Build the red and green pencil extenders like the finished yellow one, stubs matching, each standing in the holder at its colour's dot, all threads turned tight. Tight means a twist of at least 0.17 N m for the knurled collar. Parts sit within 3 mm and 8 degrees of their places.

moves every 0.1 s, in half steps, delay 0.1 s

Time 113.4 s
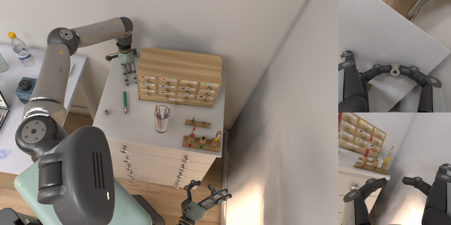C562 R546759311547492588575450456031t500475629i523599632m500524631r477601631e550734193 L461780461500600499472500596012t500517628i523409638m500487630r477408638e417677410

L501468497i500503502r500503502
L501450493501502497500r500503502
L501430482503508492500
L501416471505512487500
L501404461508514483500
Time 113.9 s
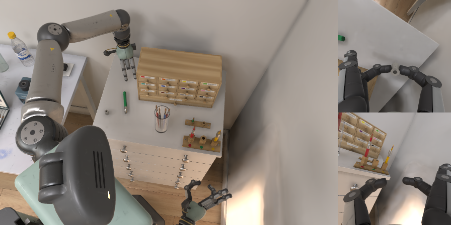C562 R546759311546492588575450456031t500475629i523599632m500524631r477601631e550734193 L461767459504600502475499597012t500517628i523412641m500487630r477413641e411672409

L501402452509518481500
L504402448510520478500
L508402447510520478500e420488471
L511404443511522480500e434490472
L516408439513524484500
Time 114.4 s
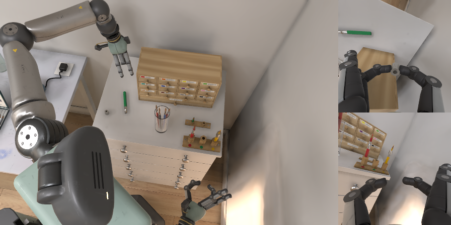C562 R546759311546492588575450456031t500475629i523599632m500524631r477601631e550734193 L463740446524597509492492599012t500517628i523413641m500487630r477413642e385666403

L520410435514524487500
L523414432513526490500
L531418428511528495500
L536422426511528500500e507456495
L543426423512528502500e517434493
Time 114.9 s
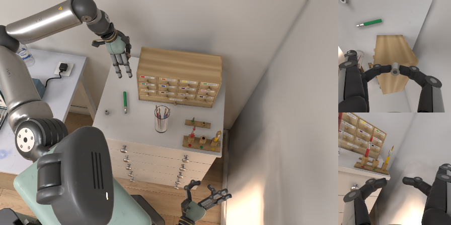C562 R546759311547492588575450456031t500475629i523599632m500524631r477601631e550734193 L469717428535592514515479597012t500517628i523413641m500487630r477413642e376665398

L545430420510528504500e527428493
L548438419509530507500e541424494
L555450418508528509500e553416491
L564464414507526510500e570416490
L569482417504524514500e584428493
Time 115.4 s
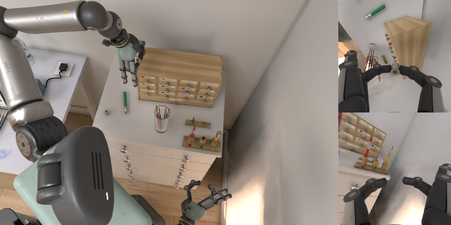C562 R546759311547492588575450456031t500475629i523599632m500524631r477601631e550734193 L483701407533593514542472587012t500517628i523413641m500487630r477413642e385644395

L574498419500520515500e598440496
L576514422497516514500e606452494
L578530428495512513500e612464494
L575544436495508513500e616478492
L573554441493504514500
